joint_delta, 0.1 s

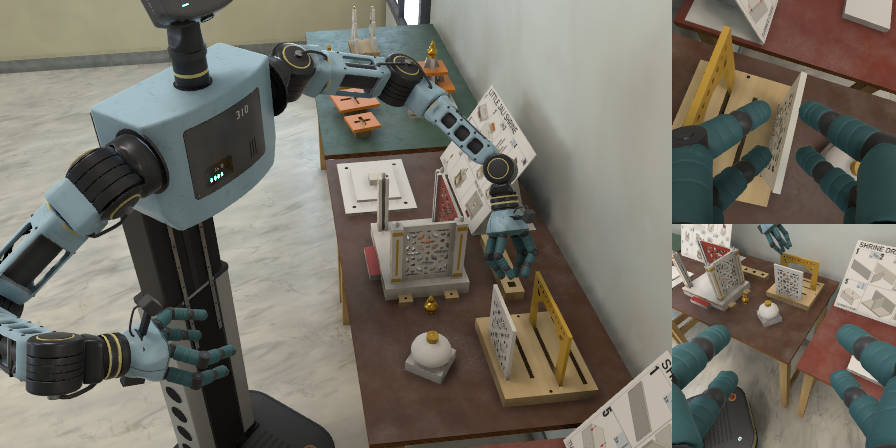R joints -37 47 52 123 123 -85 26, 335 -307 466, 31 85 -44, 94 -34 0, 70, tips 19 -43 131, 19 43 131, -19 43 131, -19 -43 131. L joints 56 63 -81 73 120 -38 43, 572 333 235, 44 -48 -76, -59 -79 16, 18, tips 19 17 131, 19 -16 131, -19 -17 131, -19 17 131. Torso joints 903. Base. Camera 882 -732 1198, -46 64 -62, 82 57 -3

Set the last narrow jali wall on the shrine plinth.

Rt500500500i500500500m500501500r500500500 L422450560457558533291499t500500500i500500500m500500500r500500500 B500500500
